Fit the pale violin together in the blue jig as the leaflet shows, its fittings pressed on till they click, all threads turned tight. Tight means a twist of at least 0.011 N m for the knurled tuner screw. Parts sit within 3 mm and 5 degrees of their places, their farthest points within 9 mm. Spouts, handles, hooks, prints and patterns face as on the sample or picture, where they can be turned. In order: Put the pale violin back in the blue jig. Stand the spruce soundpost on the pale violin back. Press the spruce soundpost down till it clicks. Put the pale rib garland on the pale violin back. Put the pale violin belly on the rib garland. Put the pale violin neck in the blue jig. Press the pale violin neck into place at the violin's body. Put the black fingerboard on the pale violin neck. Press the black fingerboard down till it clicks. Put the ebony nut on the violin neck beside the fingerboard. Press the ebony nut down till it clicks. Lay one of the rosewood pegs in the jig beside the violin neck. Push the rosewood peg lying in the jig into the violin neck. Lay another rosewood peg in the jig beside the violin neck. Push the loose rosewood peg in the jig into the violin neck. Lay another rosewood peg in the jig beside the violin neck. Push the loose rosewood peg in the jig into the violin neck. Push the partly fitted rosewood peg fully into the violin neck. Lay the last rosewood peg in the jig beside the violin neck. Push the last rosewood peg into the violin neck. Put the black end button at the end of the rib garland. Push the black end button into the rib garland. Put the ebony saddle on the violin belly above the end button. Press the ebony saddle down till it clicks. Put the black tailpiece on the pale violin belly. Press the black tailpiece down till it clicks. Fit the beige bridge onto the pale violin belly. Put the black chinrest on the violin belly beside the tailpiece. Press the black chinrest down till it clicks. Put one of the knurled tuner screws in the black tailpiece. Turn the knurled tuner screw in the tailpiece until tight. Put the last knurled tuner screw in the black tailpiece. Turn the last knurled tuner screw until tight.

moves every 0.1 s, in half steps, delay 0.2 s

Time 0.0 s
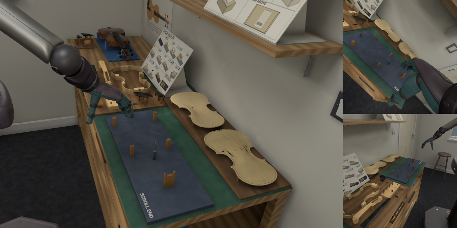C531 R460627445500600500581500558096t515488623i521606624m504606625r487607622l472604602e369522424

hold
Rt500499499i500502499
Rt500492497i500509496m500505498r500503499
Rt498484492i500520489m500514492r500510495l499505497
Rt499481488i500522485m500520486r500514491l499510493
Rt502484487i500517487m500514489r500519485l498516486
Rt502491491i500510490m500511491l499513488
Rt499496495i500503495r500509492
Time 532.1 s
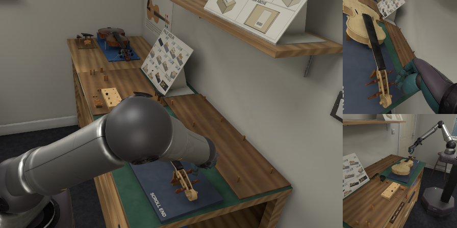C531 R534668434499599513525487596000t516538622i518552623m506543573r490540565l479539558e495569337

R505502497510448498500t499497501
R505502497510448498500
R504502498508448496500
R504504498508450496500
R504504498508450496500
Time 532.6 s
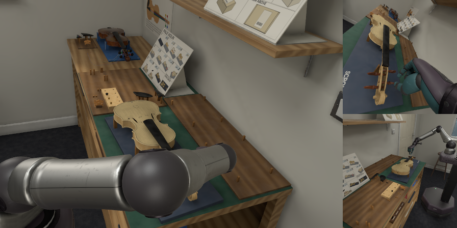C531 R535668434495598519490481598005t515532624i516561626m506544574r490540566l479539559e502585330

R504504498507450498500
R503508500507452498500
R500516503506464499500
R497524503503478500500
R495520503503488500500
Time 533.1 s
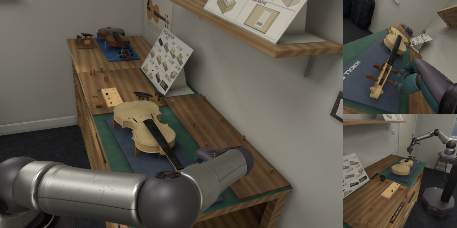C531 R536670434491597521459477588005t515532624i516561626m506544574r490540566l479539559e507596332

hold
hold
hold
hold
R500506500
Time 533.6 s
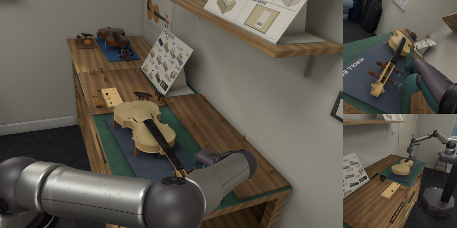C531 R535672434489597522454476586005t515532624i516561626m506544574r490540566l479539559e509599334

R501514498
R500520500
R499522502
R496522502
R496520502
hold
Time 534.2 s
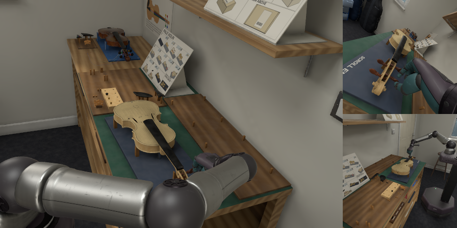C531 R535676435489597522454476586005t515532624i516561626m506544574r490540566l479539559e509601334

hold
hold
R497500500
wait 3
Rt500505500i500495500
hold
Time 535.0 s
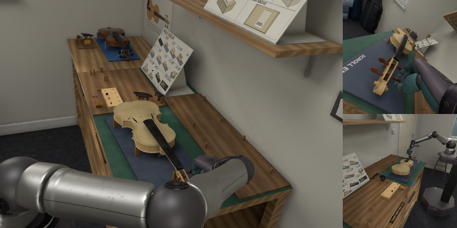C531 R535678435489597522454476586005t515532624i516561626m506544574r490540566l479539559e510602334

R499498502i500494500
Rt500504500i501494500
Rt500502500
Rt501504499i501495498
Rt501508497i502491496m500500497r500500498l500500498
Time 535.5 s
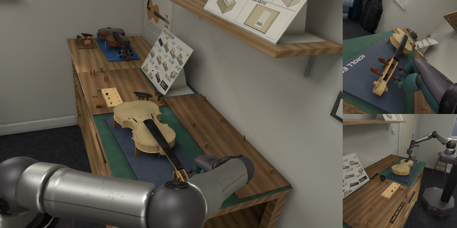C531 R535678435489597522454476586000t515536625i516555627m506544574r490540566l479539559e510602334

Rt501510496i502490495r500500497
Rt501511496i502489496m500500497r500500497l501500497
Rm500500497r500500497
Rt500510497m500500497r500500497l501501498
Ri501489496m500500497r500500497l500500498
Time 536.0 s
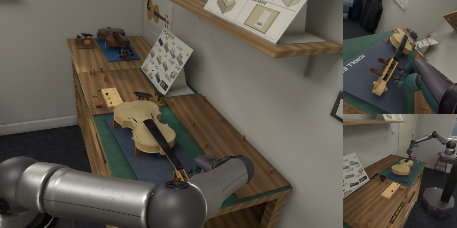C531 R535678435489597522454476586000t516538624i517555626m506544570r490540562l479539556e510602335

hold
Rm500500497r500501497l500500498
R498498499498500499500
R498498499495500496500t501510497m500500497l500501498
R497498500489500494500r499501498
R496498502483500492500
R495498503480500489500m500501498r499501499l500501499
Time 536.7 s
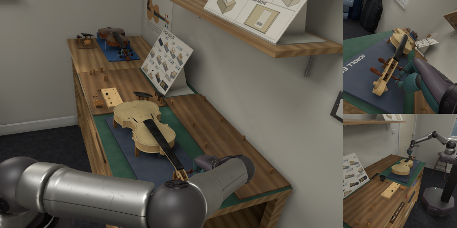C531 R535678435490597520454477586000t515538624i516554626m507544565r491541558l479540552e510601335

R496498505479500488500
R496498505479500488500
R496498505479500488500r500501499
R497498503482500491500
R497498500488502493500
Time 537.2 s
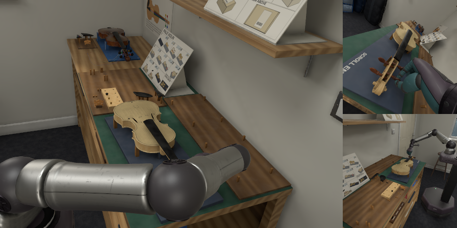C531 R535678435497600507453492588000t515538624i516554626m507545562r490542556l478541551e509592342

hold
R498498499
hold
hold
R499498502
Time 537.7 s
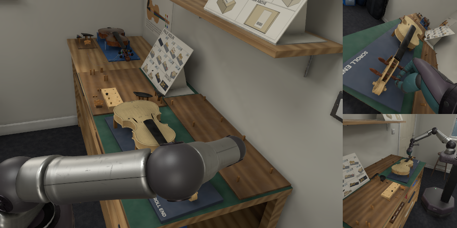C531 R535678436501600500454500589000t515538624i516554626m507545562r490543556l478541551e508588345

hold
R500500503
R502500501
hold
hold
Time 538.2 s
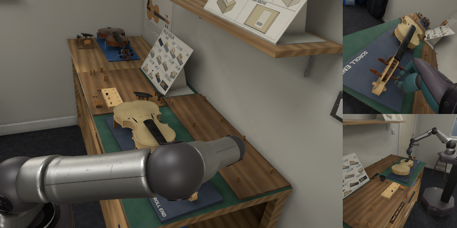C531 R535678436501600500454500589000t515537624i516554626m507545562r490543556l478541551e508589345

hold
hold
R500498500
hold
hold
R502498501
hold
R504498501
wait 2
